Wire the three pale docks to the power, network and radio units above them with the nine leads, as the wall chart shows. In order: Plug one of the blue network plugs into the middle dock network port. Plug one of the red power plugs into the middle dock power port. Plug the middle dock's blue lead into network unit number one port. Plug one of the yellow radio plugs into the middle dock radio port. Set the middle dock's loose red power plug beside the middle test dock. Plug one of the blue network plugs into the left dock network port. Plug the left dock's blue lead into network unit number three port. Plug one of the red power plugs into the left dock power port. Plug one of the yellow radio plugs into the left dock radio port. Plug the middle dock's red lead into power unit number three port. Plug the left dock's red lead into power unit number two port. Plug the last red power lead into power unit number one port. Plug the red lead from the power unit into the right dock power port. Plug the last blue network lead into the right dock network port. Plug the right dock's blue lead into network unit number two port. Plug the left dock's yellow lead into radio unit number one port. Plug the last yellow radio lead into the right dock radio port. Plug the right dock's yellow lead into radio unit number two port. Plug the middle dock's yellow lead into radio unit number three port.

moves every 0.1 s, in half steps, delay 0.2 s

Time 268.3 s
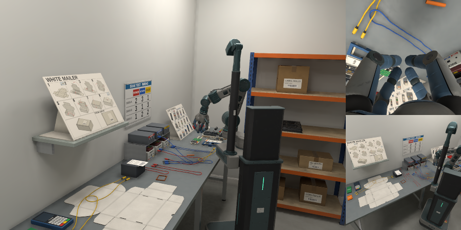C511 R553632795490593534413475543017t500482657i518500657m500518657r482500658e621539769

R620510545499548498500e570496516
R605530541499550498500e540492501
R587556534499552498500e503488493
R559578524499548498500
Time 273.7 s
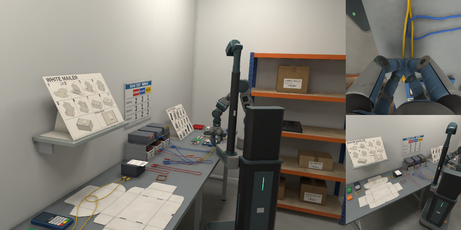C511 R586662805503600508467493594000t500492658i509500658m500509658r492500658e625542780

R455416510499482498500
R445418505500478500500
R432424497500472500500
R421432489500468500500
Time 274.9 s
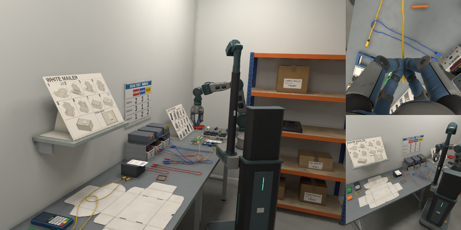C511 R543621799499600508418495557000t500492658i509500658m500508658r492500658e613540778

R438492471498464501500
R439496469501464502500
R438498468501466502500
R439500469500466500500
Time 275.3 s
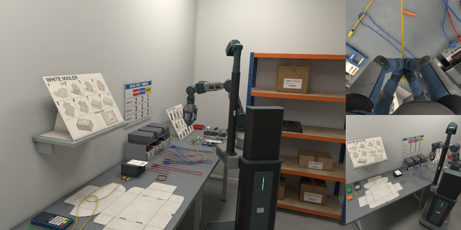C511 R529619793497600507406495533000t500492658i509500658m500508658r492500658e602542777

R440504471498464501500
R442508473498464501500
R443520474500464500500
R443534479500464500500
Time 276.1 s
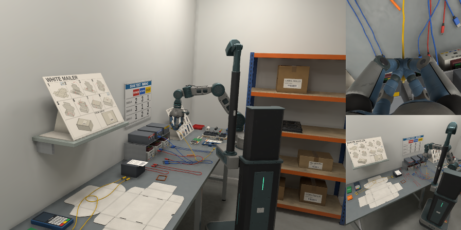C511 R504628782496600504402496481000t500492658i509500658m500508658r492500658e579550775

R473586500501480502500
R483580504501486502500
R489578505500490503500
R489576505498494501500
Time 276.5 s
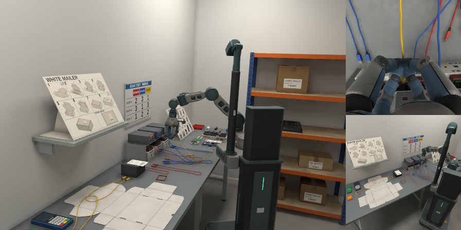C511 R496646781496600502407497464000t500492658i509500658m500508658r492500658e568558775

R490566507500496500500
R486552508
R483538507
R483528507
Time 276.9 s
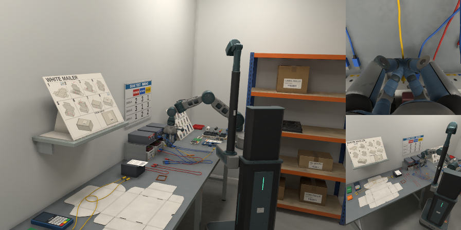C511 R494661783496600502409497459000t500492658i509500658m500508658r492500658e562565776

R488516504
hold
hold
hold
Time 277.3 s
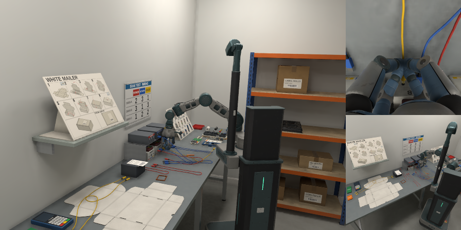C511 R491666784496600502409497459000t500492658i509500658m500508658r492500658e558569777

hold
R497504502500498500500
R493506505
R493506505
R494502502
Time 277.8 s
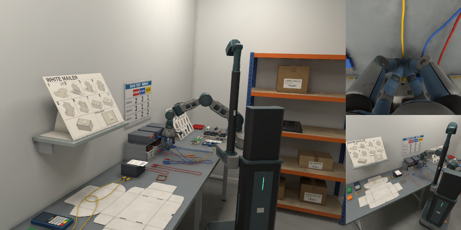C511 R490666784495600502409496459000t500492658i509500658m500508658r492500658e558569777

R494498502501500502500
R495494503
R495492503501500504500
R497492502501500504500
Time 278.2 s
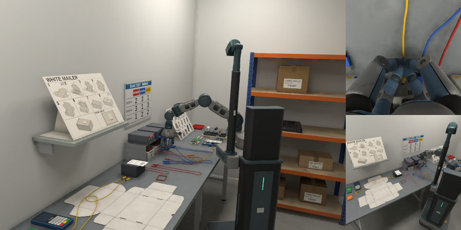C511 R489667784496600502409497458000t500492658i509500658m500508658r492500658e557570777

R496492501
hold
hold
hold
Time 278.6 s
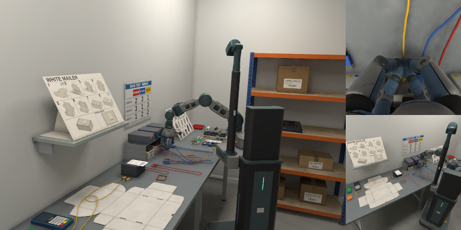C511 R489667785494600502409495458000t500492658i509500658m500508658r492500658e557570777

hold
R494492502501500504500
R494490502503500508500
R491488504503500508500
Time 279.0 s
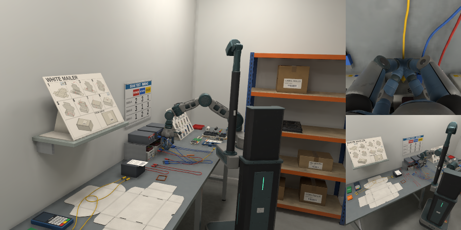C511 R489667785494600502409496458000t500492658i509500658m500508658r492500658e557570777

R486488505503500508500
R480488507
R479488508503500508500
hold
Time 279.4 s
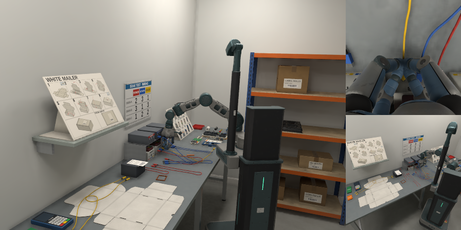C511 R489666785492600503410494458000t500492658i509500658m500508658r492500658e558569777

hold
hold
R492492503
R498494501
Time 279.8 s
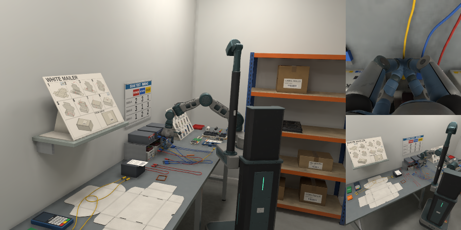C511 R487666785490599504410493457000t500492658i509500658m500508658r492500658e558569777

R503496498
R508496497
R508498497
hold
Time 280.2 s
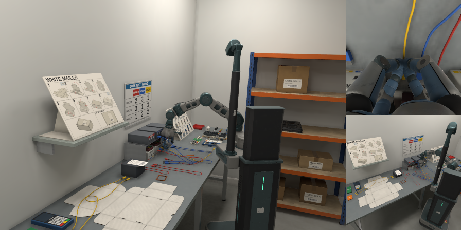C511 R488666785489599504410492458000t500492658i509500658m500508658r492500658e559568777

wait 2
Rt500534472i453500453m500454453r548500452
Rt500518486i471500477m500472477r529500476
Rt500498497i498500495m500499495r501500495
Rt500490500i510500499m500510499r490500499
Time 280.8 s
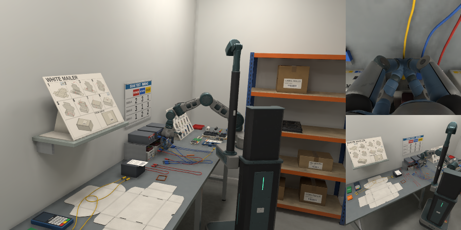C511 R488666785489599504410491457000t500492658i509500658m500508658r492500658e559568777

Ri510500500r489500500
Rr492500501
Ri503500501m500503501r497500501
hold
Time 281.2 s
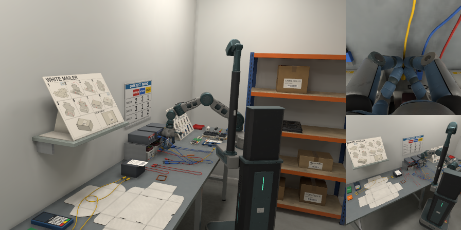C511 R488665785489599504410492457013t500483657i516500657m500515656r484500657e560568777

R506490498t500503499i495500498m500496499r505500498
R514474495t500515492i478500487m500478488r523500487
R519458492498502501500t500506497i490500495m500491495r510500495
R515446494500502503500t500514492i478500486m500478486r522500486
